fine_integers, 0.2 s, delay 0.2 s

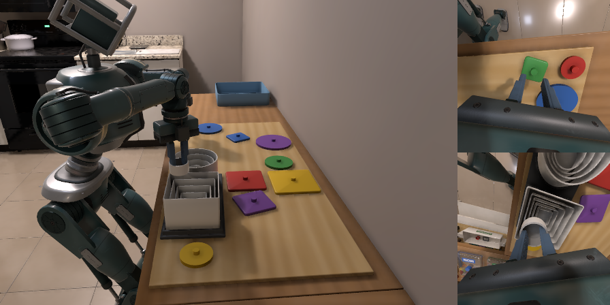R 329 -190 206, 0 -1 -100, 76 65 0, 24. L 172 473 86, 0 0 -100, 10 99 0, 32. Base. Camera 570 -1016 625, -11 90 -42, 99 12 0
32892,-19022,20646,13145,28476,-111,2411,17172,47307,8569,-1610,-31356,9,3203,0,0,0

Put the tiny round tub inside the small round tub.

33126,-8323,21089,13162,28511,0,2622,17176,47317,8558,-1611,-31362,25,3203,-13,-4,0
